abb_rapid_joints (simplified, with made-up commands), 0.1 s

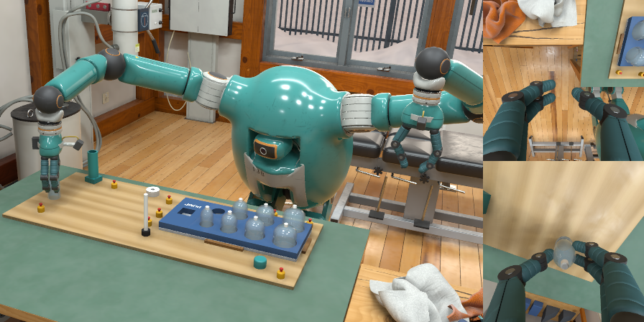R joints 125 88 -103 75 108 -80 -20, 567 -476 64, 0 -1 -100, 86 50 0, 26, tips 0 -22 144, 12 21 146, -12 20 146. L joints 140 114 -78 113 -65 113 -57, 372 418 244, 1 0 -100, 0 -100 0, 24, tips 0 21 146, 12 -20 147, -12 -20 147. Torso joints 338. Base. Camera 1638 483 690, -87 -34 -36, -39 92 6
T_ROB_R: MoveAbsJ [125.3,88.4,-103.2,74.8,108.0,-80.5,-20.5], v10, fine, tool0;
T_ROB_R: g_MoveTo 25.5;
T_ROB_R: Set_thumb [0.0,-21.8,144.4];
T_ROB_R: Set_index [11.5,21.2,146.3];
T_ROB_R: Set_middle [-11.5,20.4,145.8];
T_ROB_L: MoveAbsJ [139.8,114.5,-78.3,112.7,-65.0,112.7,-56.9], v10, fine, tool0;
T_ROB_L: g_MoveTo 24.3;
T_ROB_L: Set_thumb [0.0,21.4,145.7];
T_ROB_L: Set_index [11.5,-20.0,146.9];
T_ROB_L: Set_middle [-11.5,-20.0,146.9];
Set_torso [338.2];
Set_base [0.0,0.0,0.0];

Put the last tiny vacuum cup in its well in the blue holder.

T_ROB_R: MoveAbsJ [128.5,89.6,-103.4,85.6,106.9,-80.6,-10.5], v500, fine, tool0;
T_ROB_R: g_MoveTo 10.6;
T_ROB_R: Set_thumb [0.0,-11.2,140.9];
T_ROB_R: Set_index [11.5,11.4,143.4];
T_ROB_R: Set_middle [-11.5,12.7,143.4];
T_ROB_L: MoveAbsJ [139.9,114.5,-78.3,112.7,-65.0,112.7,-56.9], v10, fine, tool0;
T_ROB_L: g_MoveTo 24.9;
T_ROB_L: Set_thumb [0.0,21.3,145.8];
T_ROB_L: Set_index [11.5,-20.4,147.0];
T_ROB_L: Set_middle [-11.5,-20.4,147.0];
